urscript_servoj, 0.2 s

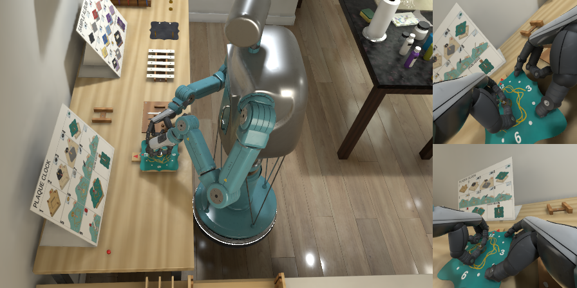R joints 7 13 -40 114 17 -41 60, 394 65 36, 0 83 -55, 100 1 0, 51, tips 17 -1 124, 16 95 126, 5 35 76. L joints 22 27 -49 130 -3 -100 59, 391 128 25, 0 1 -100, -99 -11 0, 8, tips 17 -31 107, 18 -63 109, 7 -44 74. Torso joints 307. Base. Camera 313 1066 1333, -9 -60 -79, -100 4 8
servoj([0.1171, 0.2284, -0.6906, 1.9855, 0.3001, -0.7193, 1.0537]) # right
rq_move(121) # right
set_thumb([0.017, -0.001, 0.124]) # right
set_index([0.016, 0.095, 0.126]) # right
set_middle([0.005, 0.035, 0.076]) # right
servoj([0.3886, 0.4676, -0.8588, 2.2702, -0.0509, -1.7371, 1.0248]) # left
rq_move(235) # left
set_thumb([0.017, -0.031, 0.107]) # left
set_index([0.018, -0.063, 0.109]) # left
set_middle([0.007, -0.044, 0.074]) # left
set_torso([0.307])
set_base([0.000, 0.000, 0.0000])

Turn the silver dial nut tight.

servoj([0.1178, 0.2269, -0.6917, 1.9788, 0.2986, -0.7246, 1.0534]) # right
set_thumb([0.015, -0.001, 0.124]) # right
set_index([0.015, 0.093, 0.126]) # right
servoj([0.3972, 0.5325, -0.8465, 2.2836, 0.0552, -1.6359, 0.9324]) # left
rq_move(255) # left
set_thumb([0.017, -0.036, 0.104]) # left
set_index([0.019, -0.056, 0.105]) # left
set_middle([0.007, -0.044, 0.073]) # left
